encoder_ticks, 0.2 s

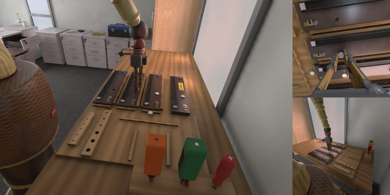R joints -11 25 33 88 0 33 32, 596 109 72, 1 0 -100, 36 93 0, 20. Torso joints 278. Base. Camera 494 -615 487, 18 81 -55, 98 -17 6
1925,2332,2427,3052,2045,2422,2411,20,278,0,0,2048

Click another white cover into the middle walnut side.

1926,2331,2428,3054,2049,2418,2407,10,278,0,0,2048
